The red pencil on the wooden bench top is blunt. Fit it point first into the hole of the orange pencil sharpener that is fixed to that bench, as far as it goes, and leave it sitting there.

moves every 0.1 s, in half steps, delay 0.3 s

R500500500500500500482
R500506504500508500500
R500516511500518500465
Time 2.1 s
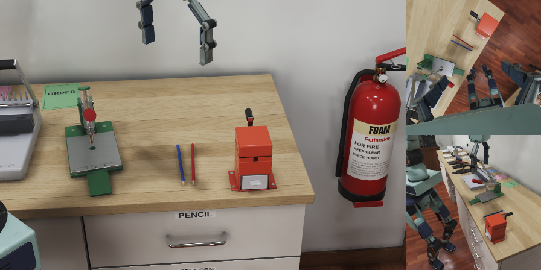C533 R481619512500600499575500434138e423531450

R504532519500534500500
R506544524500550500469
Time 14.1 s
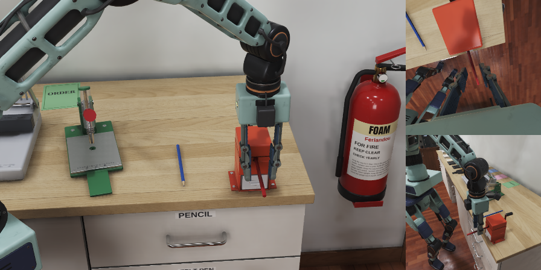C533 R521675494500600499600500507042e465557448

R501426479
R503444482
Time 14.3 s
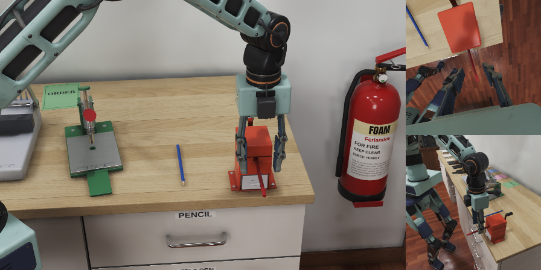C533 R521669494501600499600499507060e463554447

R502464488
R500484494
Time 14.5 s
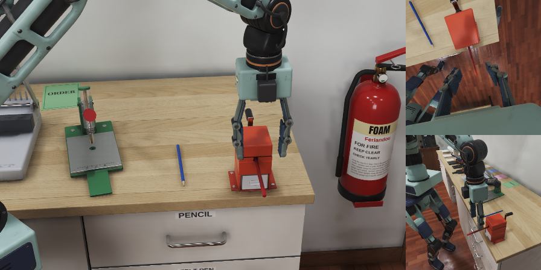C533 R521659492501600499600499507071e459550444

hold
hold
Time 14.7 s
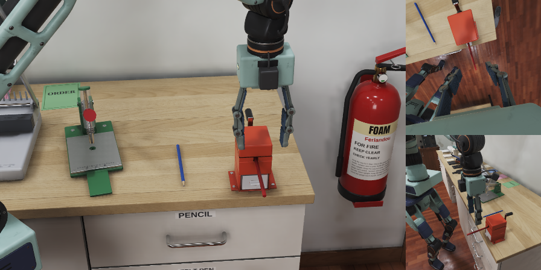C533 R522653490501600500600499507071e457547443

hold
hold
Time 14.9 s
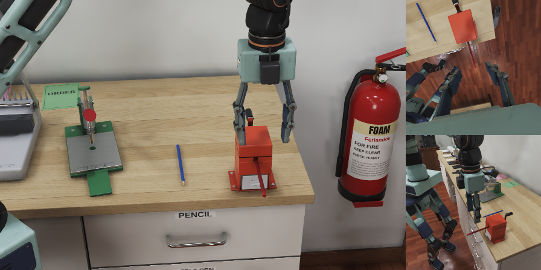C533 R522651490501600499600499507071e456547442

hold
hold
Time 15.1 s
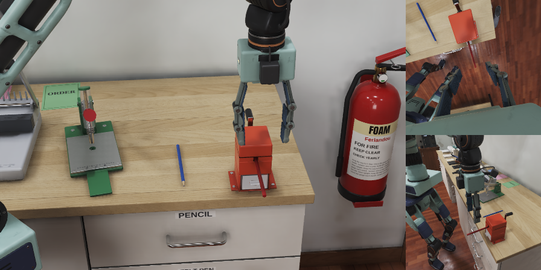C533 R522651490501600499600499507071e456547442

hold
hold
